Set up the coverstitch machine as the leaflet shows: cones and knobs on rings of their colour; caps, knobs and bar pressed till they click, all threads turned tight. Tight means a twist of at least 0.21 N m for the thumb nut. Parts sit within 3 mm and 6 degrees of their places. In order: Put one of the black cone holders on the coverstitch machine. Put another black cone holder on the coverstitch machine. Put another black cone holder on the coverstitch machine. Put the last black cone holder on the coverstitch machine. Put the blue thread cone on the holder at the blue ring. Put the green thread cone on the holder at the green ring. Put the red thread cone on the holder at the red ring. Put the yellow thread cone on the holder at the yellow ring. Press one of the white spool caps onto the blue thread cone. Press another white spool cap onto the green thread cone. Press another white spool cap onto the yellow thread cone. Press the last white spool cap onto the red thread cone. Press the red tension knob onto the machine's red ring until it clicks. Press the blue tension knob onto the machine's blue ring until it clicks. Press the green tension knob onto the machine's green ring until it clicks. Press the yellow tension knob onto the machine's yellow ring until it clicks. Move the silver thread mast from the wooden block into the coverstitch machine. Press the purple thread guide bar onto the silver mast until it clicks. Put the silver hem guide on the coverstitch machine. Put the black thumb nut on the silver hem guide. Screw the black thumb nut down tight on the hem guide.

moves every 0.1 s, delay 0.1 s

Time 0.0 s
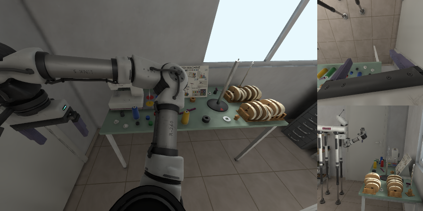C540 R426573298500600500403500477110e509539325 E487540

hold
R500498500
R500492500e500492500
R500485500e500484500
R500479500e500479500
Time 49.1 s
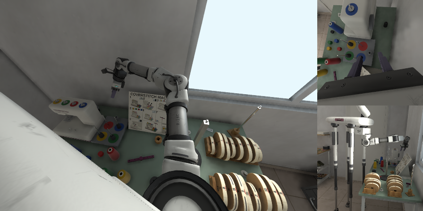C546 R423615390452587491482500598046e516562334 E529546

B489531500
B488535499
B487537499
B487539500
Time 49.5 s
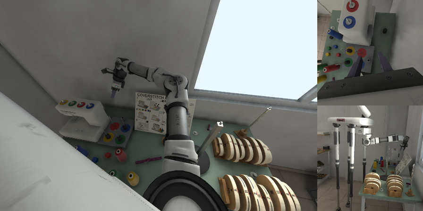C546 R423615390452587491482500598046e515562334 E529546

B487541500
B486541499
B486540499
B487538500
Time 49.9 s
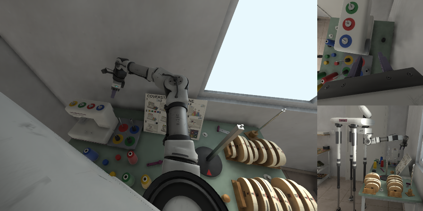C546 R423615389452587491482500598046e515562334 E529546

B488536500
B489532500
B491528500
B493523500
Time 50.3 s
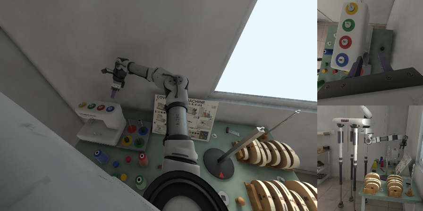C546 R423615390452587491482500598046e516562334 E529546

B494517500
B496511500
hold
hold
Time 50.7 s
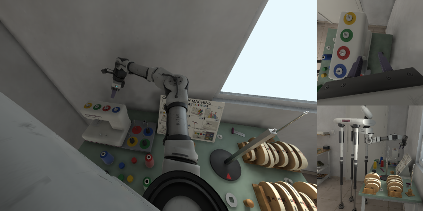C546 R423615390452587491482500598046e517562334 E529546

hold
hold
hold
hold
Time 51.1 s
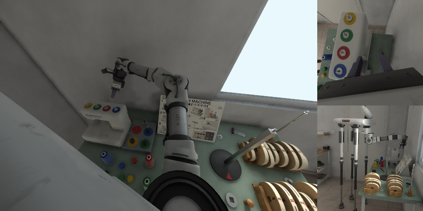C546 R423615390452587491482500598046e517562334 E529546

hold
R498506509500504501500
R496513517500509503500
R495517519499513504500
